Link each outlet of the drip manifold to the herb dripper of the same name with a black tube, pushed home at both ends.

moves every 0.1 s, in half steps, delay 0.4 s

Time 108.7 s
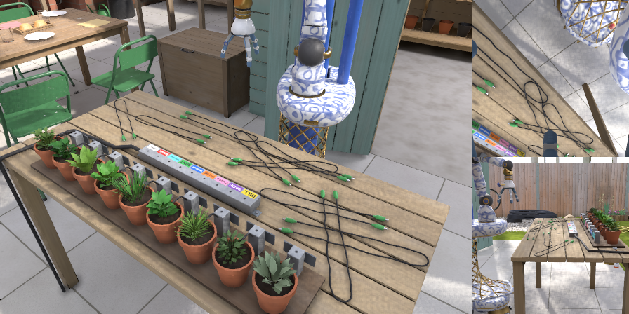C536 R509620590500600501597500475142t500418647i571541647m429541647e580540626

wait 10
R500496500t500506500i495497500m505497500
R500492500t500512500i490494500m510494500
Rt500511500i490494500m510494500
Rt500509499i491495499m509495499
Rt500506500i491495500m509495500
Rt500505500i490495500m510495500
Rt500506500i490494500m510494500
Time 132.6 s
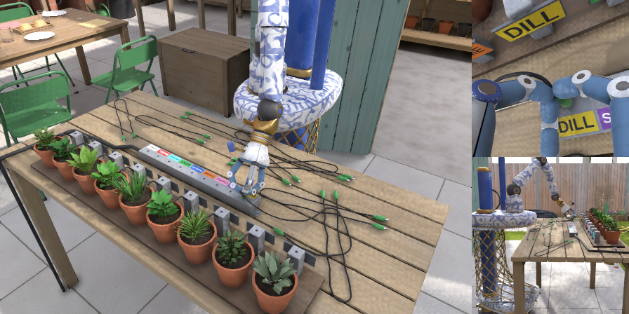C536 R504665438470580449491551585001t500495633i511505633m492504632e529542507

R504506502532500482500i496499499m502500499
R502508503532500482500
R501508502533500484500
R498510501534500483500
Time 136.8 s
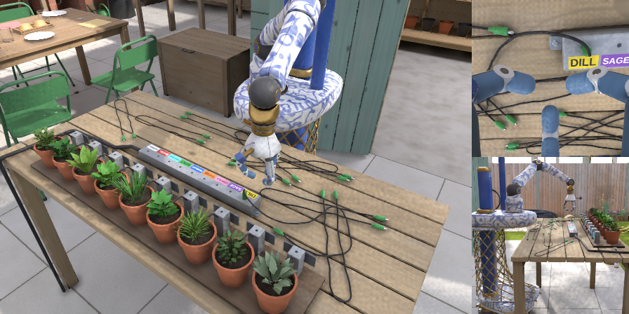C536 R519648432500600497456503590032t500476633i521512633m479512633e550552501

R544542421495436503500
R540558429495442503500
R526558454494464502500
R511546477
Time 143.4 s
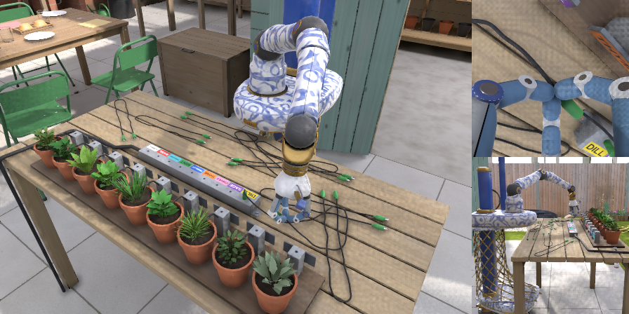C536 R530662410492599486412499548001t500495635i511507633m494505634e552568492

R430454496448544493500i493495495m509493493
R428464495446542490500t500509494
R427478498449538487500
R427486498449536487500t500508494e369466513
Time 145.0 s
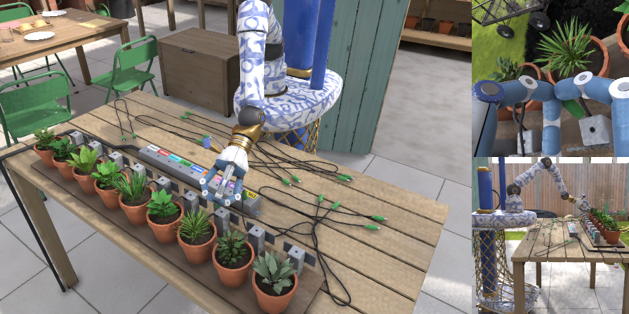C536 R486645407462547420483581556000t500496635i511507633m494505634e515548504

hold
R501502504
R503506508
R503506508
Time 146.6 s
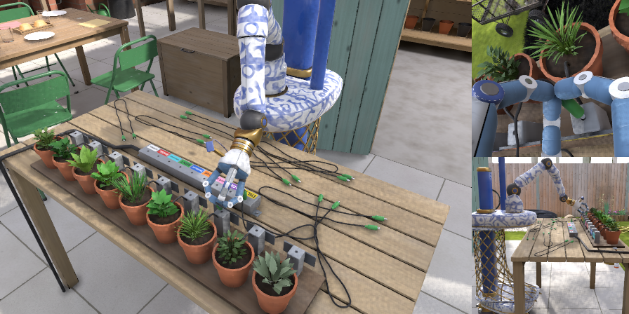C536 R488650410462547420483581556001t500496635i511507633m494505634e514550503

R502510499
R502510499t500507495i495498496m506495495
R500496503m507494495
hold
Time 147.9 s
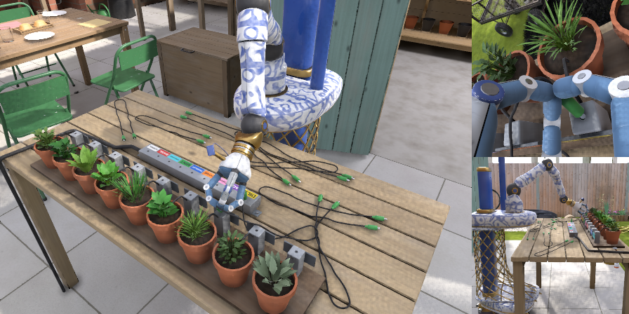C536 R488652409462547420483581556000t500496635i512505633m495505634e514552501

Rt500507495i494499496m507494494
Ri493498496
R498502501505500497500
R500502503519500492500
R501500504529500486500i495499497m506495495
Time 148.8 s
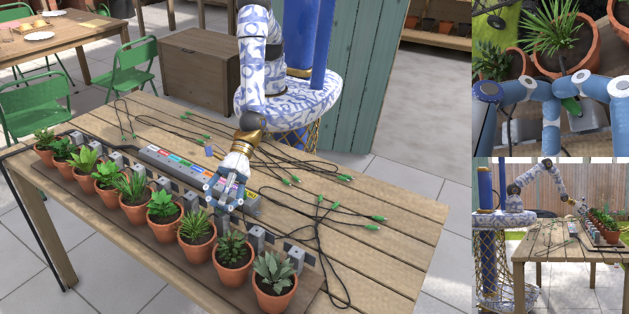C536 R488652410464556425487576563000t500496635i511504633m494505634e514551502

R508502504531498485500m506496496
R508500504532498487500t500506496i495503499
R502504506534498486500
R500506507534498486500m505496496
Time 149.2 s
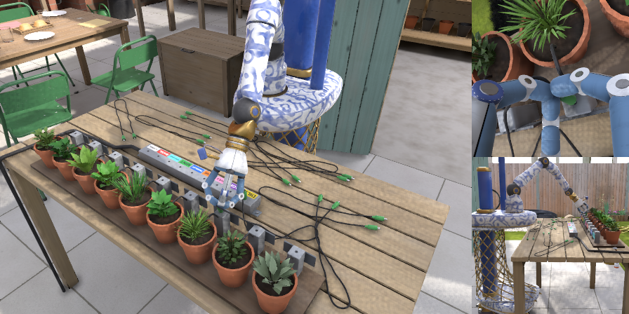C536 R488653411472576441495560580001t500495635i512502632m494504634e524547503

R502508506532498487500
R501510504535498487500
R497512502535498487500
R496514501534498486500
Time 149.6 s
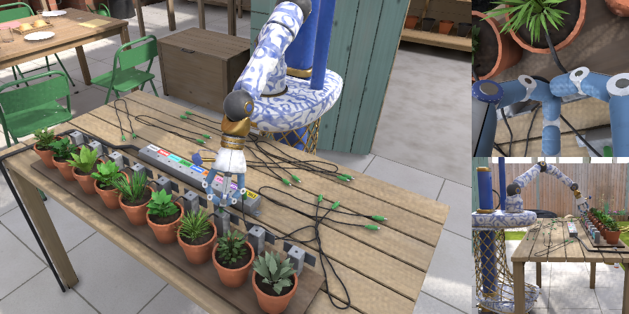C536 R490652412483590460499541591001t500495635i513501632m494505634e540554498

R496516501534498486500
R495518503526498489500
R495516503515500494500
hold
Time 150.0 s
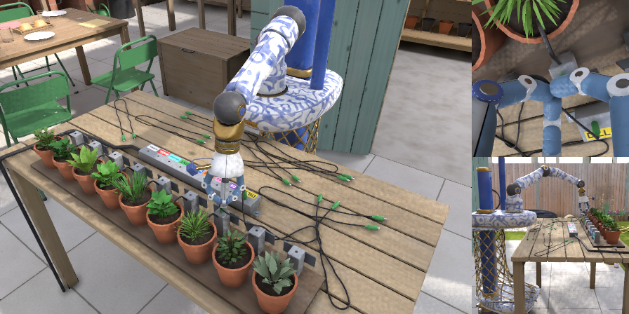C536 R491652414494599486500514599000t500495634i512502631m495505634e533567490

R498514501
hold
R498516501t500508495i492500497m509492493
R497516502t500512492i487498493m513490489
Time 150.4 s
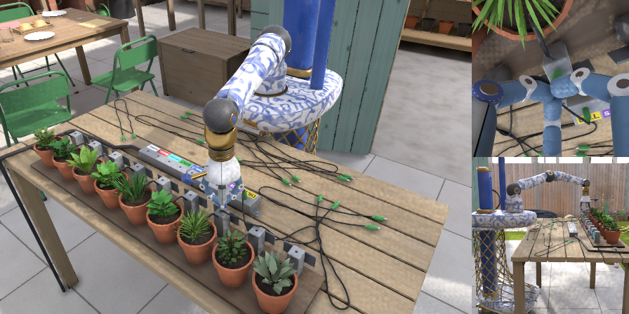C536 R490653414499600498500502600000t500496634i512502631m495506634e527575487

R496518505t500512491m513489488
R496522505t500512491i486497492m514489488
R497526502t500513491i486496492m514488487
R497528500t500513490i485496491
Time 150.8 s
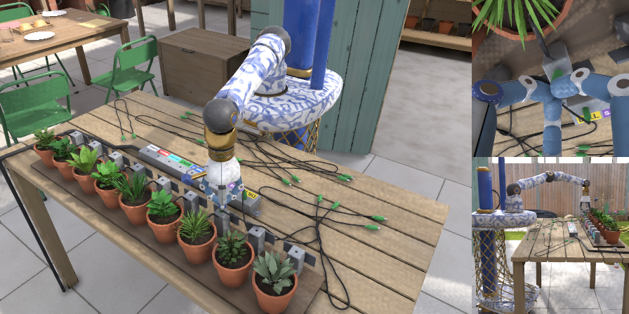C536 R490653414499600498500502600000t500496634i512502631m495506633e527575487

R497530500m515488486
R498534501t500514489i484495490m516487485
R498534501i483495490
Rt500515489i483494490m516486484
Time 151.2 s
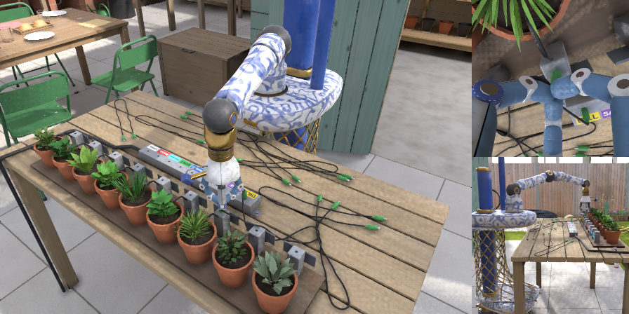C536 R490653415499600498500502600000t500496633i512503630m496506633e527575487

Rm517486484
Rt500515488i482493489m518486483
Rt500516488i481493488m518485482
Rt500516487i481493487m519485481
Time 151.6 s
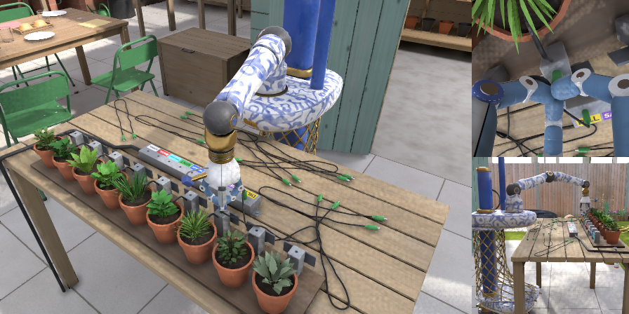C536 R490655415499600498500502600000t500497633i512503630m496507632e527575487

Rt500517487i480492487
Rt500517486i480492486m520484480
Rt500518486i479492486m520484479
hold
hold
hold
Ri479492485
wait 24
R496520501t500516486i480492486m520485480
R498514501t500506492i488496493m510491488
R498508501t500489498i501504500m494500497
R498502501t500480501i509508503m484506500
R499496498t500479502i510511505m482507502
R499494498t500482502i510510505m487506503
R498490501t500489500i504504501m494502501
R501488504t500493500
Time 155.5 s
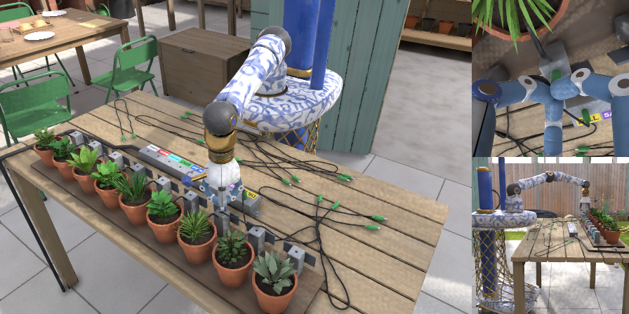C536 R490655415499600499500501600003t500492630i512503628m495506630e527575487

R506480508t500496500i499499499
R509474513t500499500
R514468517t500505500
R524464523500498500500t500506500
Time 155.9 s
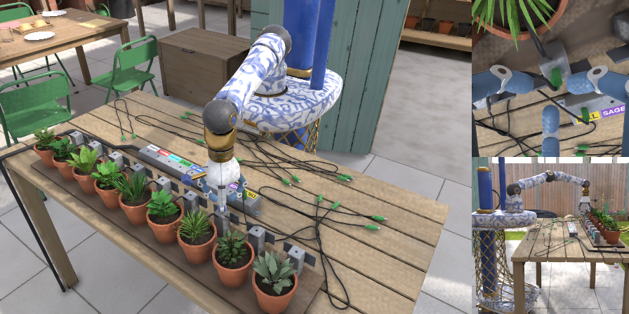C536 R490653415499600499500501600036t500472632i522513633m479512633e527573488

R550460538502494499500t500505500
R575460552502492499500t500503500
R591480558502490499500
R597506556503488500500
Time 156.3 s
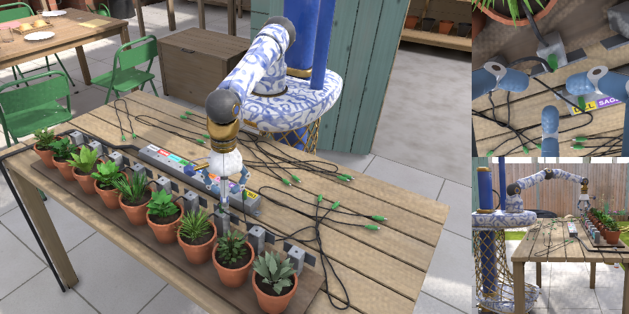C536 R493647418499600498500502600035t500472632i521512632m479512633e532565491

R592536550503486500500
R582556542504488499500
R554554528
R527540513502498499500
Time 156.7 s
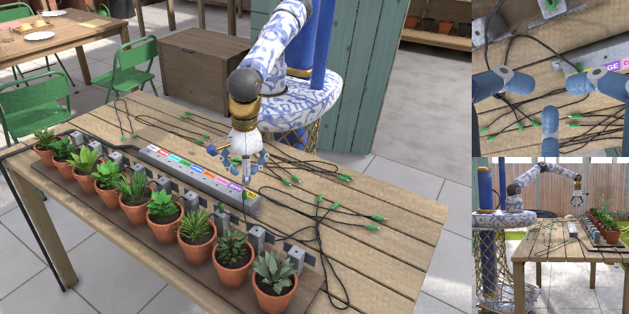C536 R510641429500600498493502600033t500476632i521512632m479512633e546551501

R508520504
R500506500
hold
hold
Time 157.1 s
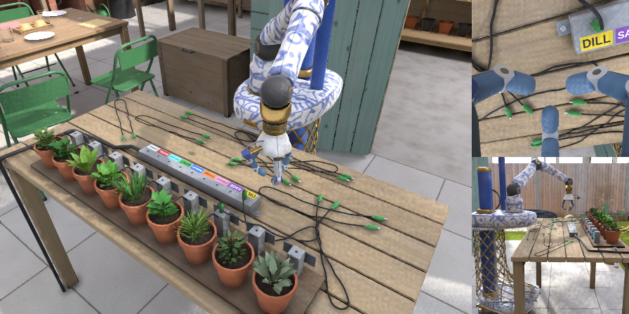C536 R524650436500600500486500599033t500476632i521512632m479512633e552550503

hold
B497504500
B492510500
B486516500
B482521500
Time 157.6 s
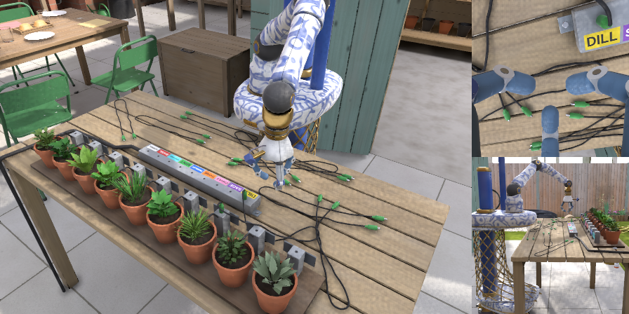C536 R525653437500600500486500599033t500476632i521512632m479512633e553551503

B478525500
B477527500
B476527500
B478526500
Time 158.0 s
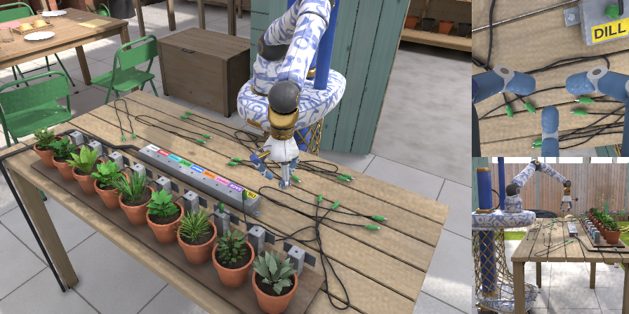C536 R530653437501600500486500599033t500476632i521512632m479512633e558551503

B481523500
B485518500
B489512500
hold
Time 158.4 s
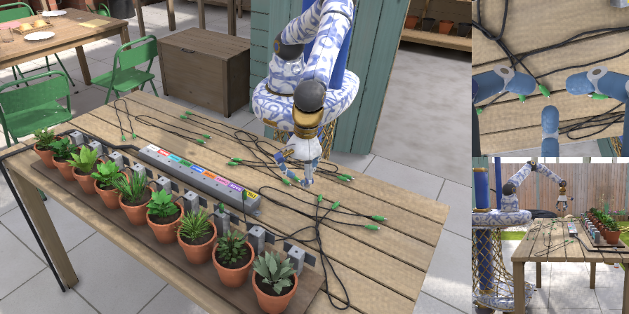C536 R545653437500600500486500599033t500476632i521512632m479512633e573551504

hold
hold
hold
hold
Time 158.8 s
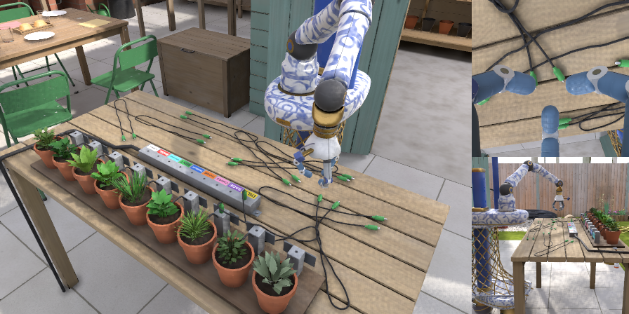C536 R556653438500600500486500599033t500476632i521512632m479512633e584551504

hold
R497518500
R497542500
R496574498
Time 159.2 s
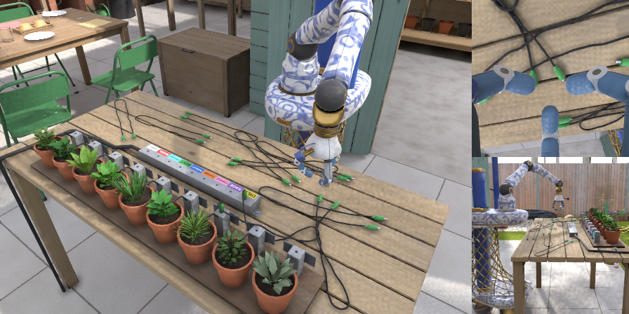C536 R556653438500600500486500599033t500476632i521512632m479512633e584551504

R496592498
R497574500
R498546501498500501500
R498522501
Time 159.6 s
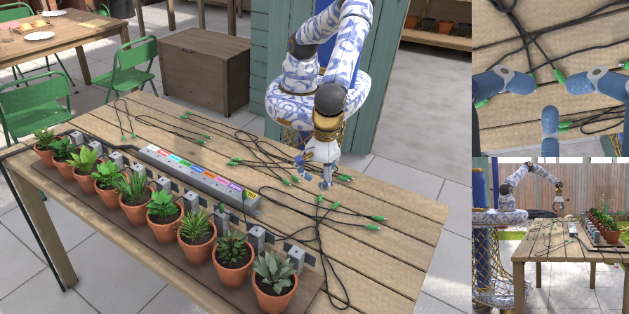C536 R556657438500600500486500599033t500476632i521512632m479512633e584553503

R500506500
hold
hold
R506500505
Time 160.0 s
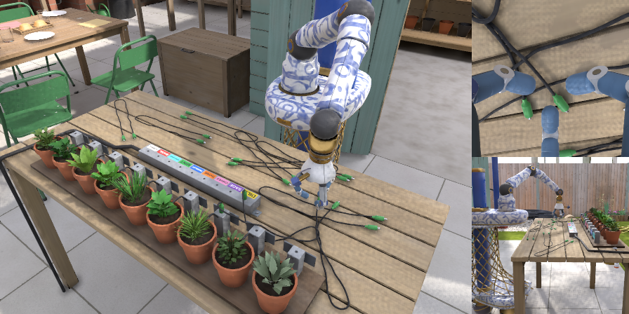C536 R555674438500600500486500599033t500476632i521512632m479512633e583562497

R514504512
R523512518
R527520520500502500500
R521532519
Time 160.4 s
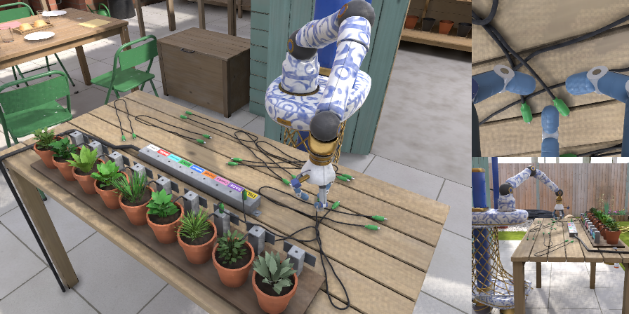C536 R555674438500600500486500599033t500476632i521512632m479512633e583561497

R515538514500502500500
R507530507
R504518502
R500508500
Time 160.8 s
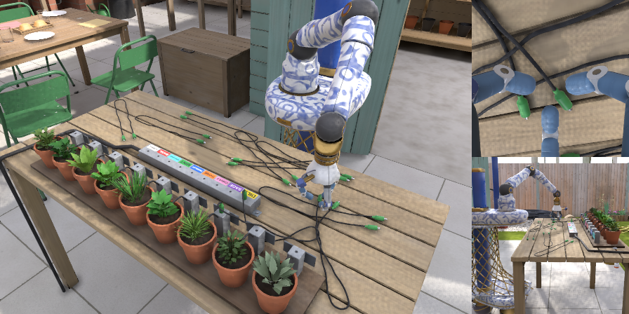C536 R560678442500600500487500599033t500476632i521512632m479512633e586561498

hold
Ri500500501m500500501
hold
Rt500502501i499499501m502499501
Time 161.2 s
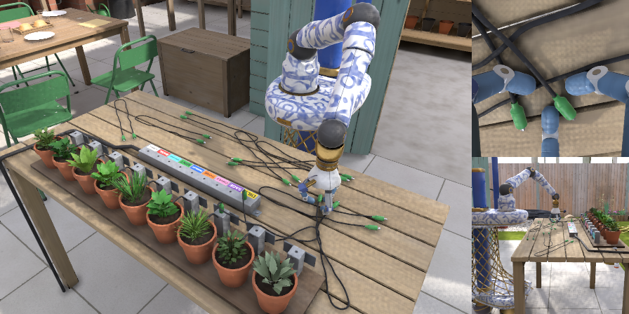C536 R561683443500600500488500599032t500476632i521512632m479512632e587563497

Rt500504501i497498501m504498501
hold
Rt500504500i496498500m504498500
Rt500503500i496498500m504498500
Rt500503500m504498500
Rt500503501i497498501m503498501
Rt500503501i497498501m503498501
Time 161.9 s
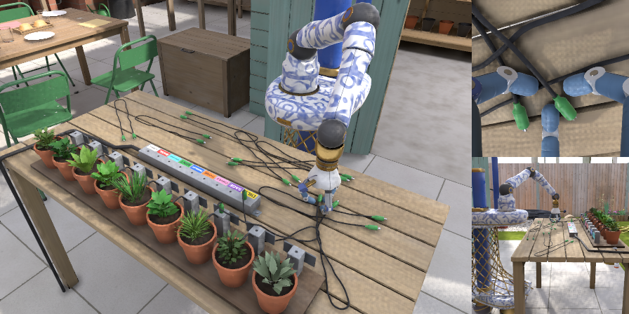C536 R561683443500600500488500599026t500479633i519511632m482510632e587563497

Rt500503501i497498501m503498501
Rt500504500i496498500m504498500
Rt500504500i499499500m502499500
Rt500504500i501500500m499501500
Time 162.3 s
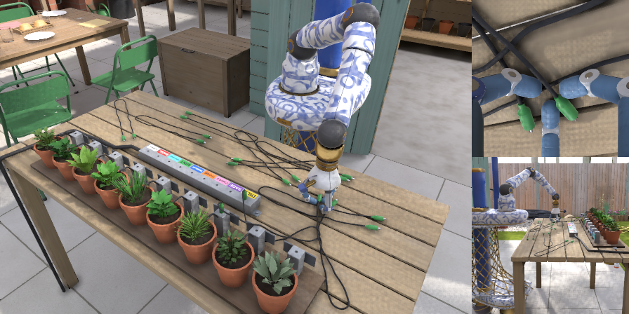C536 R561683443500600499488501599018t500483632i515509632m486508632e587563497

Rt500504500
Rt500504501
Rt500504501
Rt500504501
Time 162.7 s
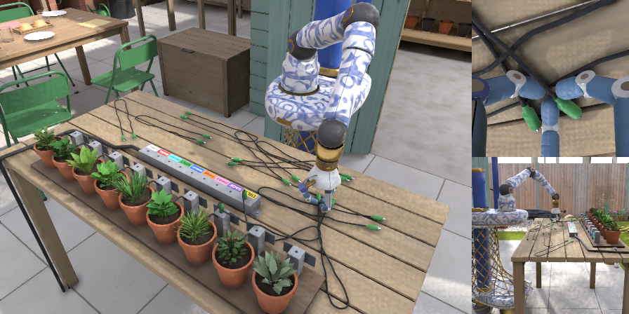C536 R561683443500600499488501599011t500487632i512507632m489506632e587563497

Rt500504501
Rt500504501i501500501
Rt500504501
Rt500505501
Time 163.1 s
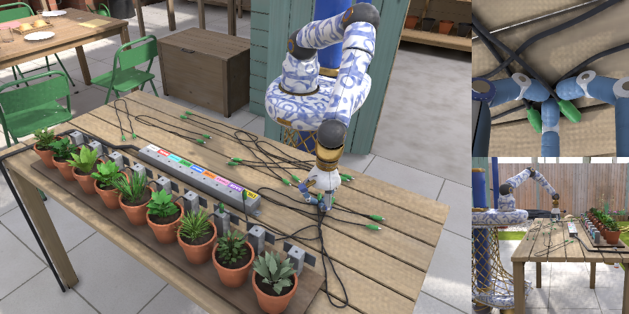C536 R561683443500600499488501599009t500491632i513508632m488507632e587563497

Rt500501500i500499500m500499500
Rt500502498i497496498m504497498
Rt500504496i494494496m506495496
Rt500506496i493494495m507495495
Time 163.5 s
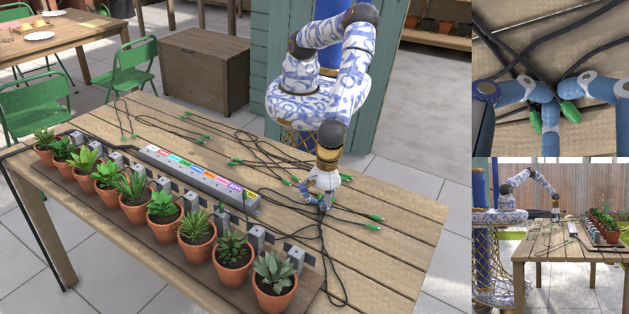C536 R561683443500600499488501599007t500495633i513509632m488508632e587563497

Ri493495496
R500494500t500505497
R498484501
R497470500
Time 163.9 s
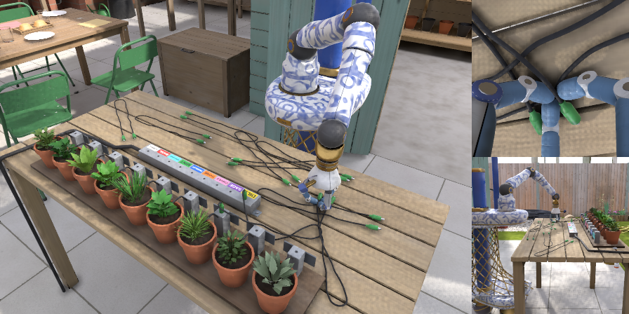C536 R561683443500600500488500599005t500496632i512508632m489507632e587563497

R498462497
R498458494
R497458492
R498472497
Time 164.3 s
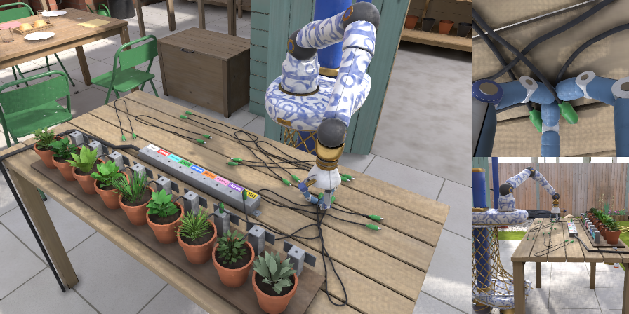C536 R561681443500600500488500599004t500497632i512508632m489507632e587561498

hold
hold
hold
hold
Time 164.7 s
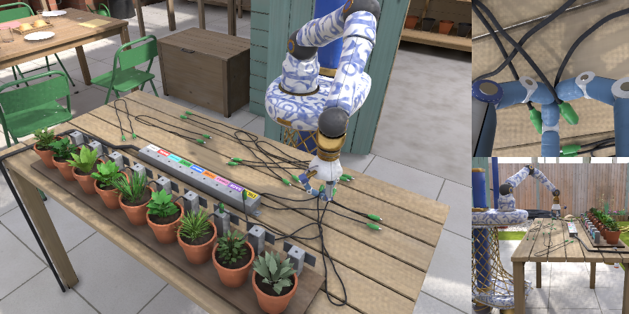C536 R561673442500600500488500599004t500497632i511508632m489507632e587558500

R493478500498500501500
R483454500495500503500
R458432503483502510500
R431422503470504517500
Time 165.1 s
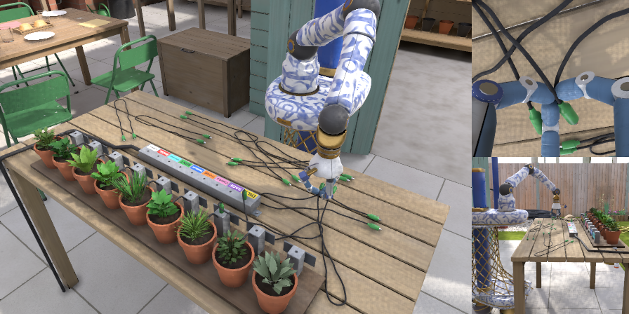C536 R561672442500600500488500599004t500497632i511508632m489507632e587557501

R411424503462506520500
R401438502459506522500
R392452501458506523500
R394464503458506520500
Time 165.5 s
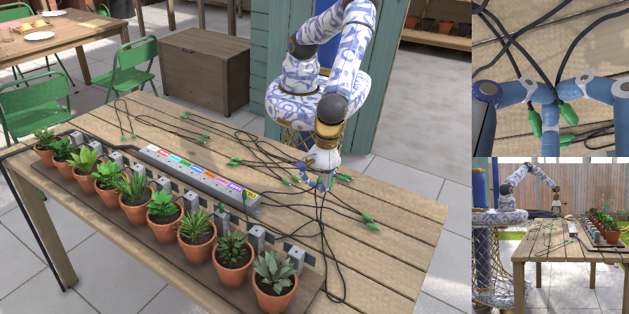C536 R554660441494599490488509599004t500497632i511508632m489507632e585547509

R411478503466506517500m506496496
R430488501473504514500
R440492502476504515500
R432492502476504515500
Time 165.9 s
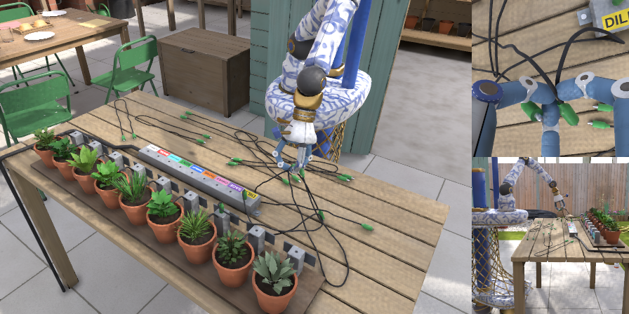C536 R531648441478590461488537592004t500497632i511508632m489507632e573535518

R418502499469502515500
R402516497460502516500
R402540497456502517500
R412564497460502516500
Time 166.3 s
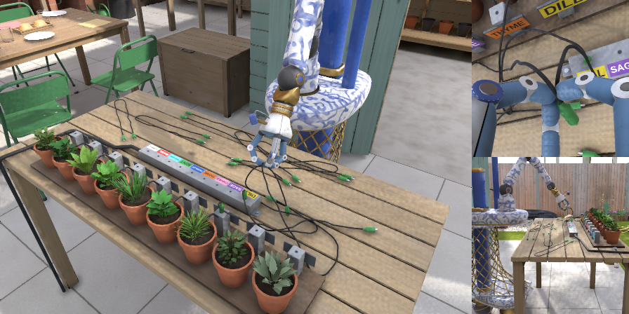C536 R515645442467577445486554583004t500497632i511508632m489507632e551532523

R443566499474502509500
R474552501
R492528503
R498512501i495496497m505497497
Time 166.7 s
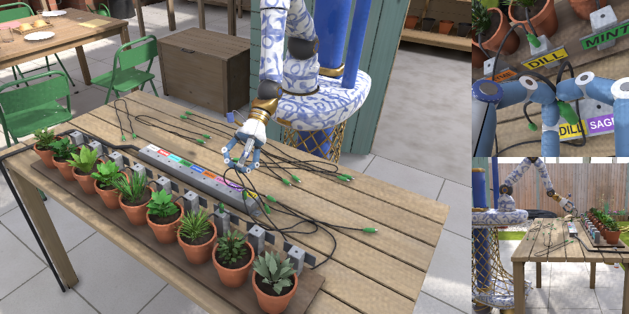C536 R497648441458557429480570568004t500497632i511508632m489507632e530539522

Rt500502498i498497498m503498498
R500500500498500501500t500502499i498498499m502498499
hold
hold
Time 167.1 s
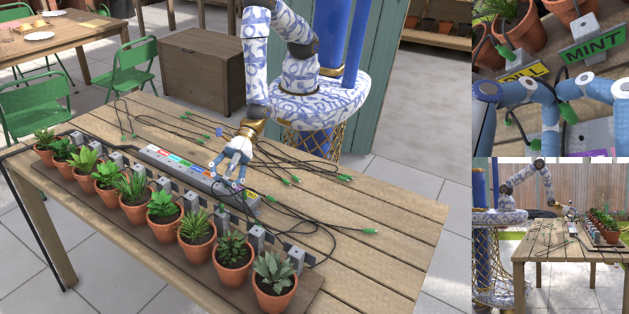C536 R489659441456547424478577560004t500497632i511508632m489507632e518552517

Rm503498498
Ri497497498
Rt500503498
hold
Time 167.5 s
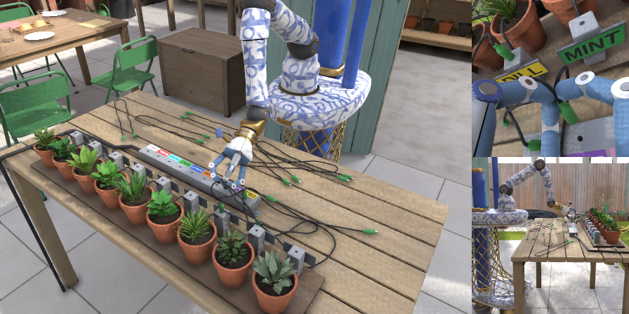C536 R489659441455546423478577560004t500496632i511508632m489506632e518553517

Rm504498498
R502500503
R506502505
R507504507
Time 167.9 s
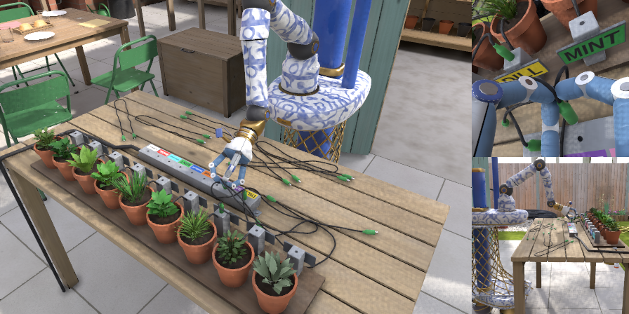C536 R489659441455547423478577560004t500496632i511508632m489506632e518553517

R506506508t500504498i496497497
R506506508m504497497
R506506508
R506508505i496496497m505497497
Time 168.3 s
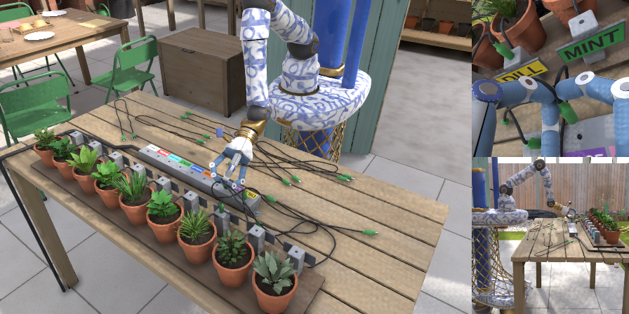C536 R490659442455546423478577560004t500496632i511508632m489506632e518553517

R505510504t500504497
R503510500
R502508499i495496497
R502506499
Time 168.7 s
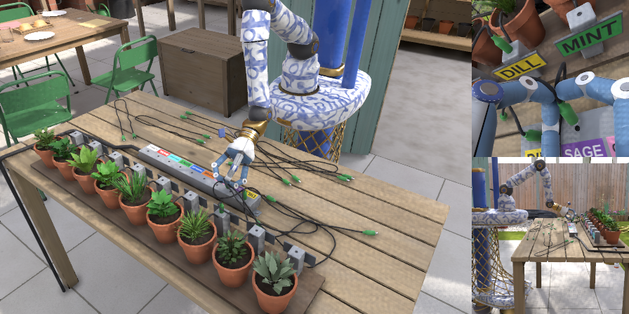C536 R491661443455546423478577560004t500497632i511508632m489506632e518553516

R502506499
R502508499
R502508499i497497497m504497497
R502510499t500503498i497497498m503498498
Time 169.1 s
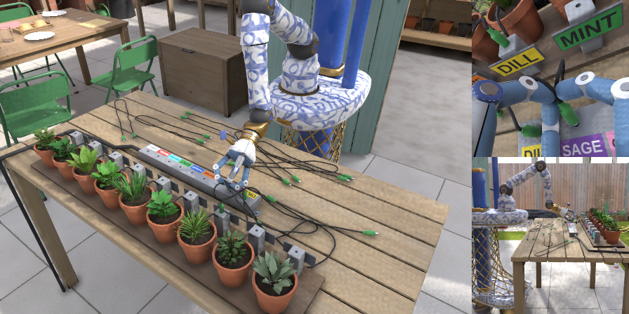C536 R492663443455547423478577560004t500497632i511508632m489506632e517555515

R500498500i496497497m504498497
Rt500504497
R500498503
hold
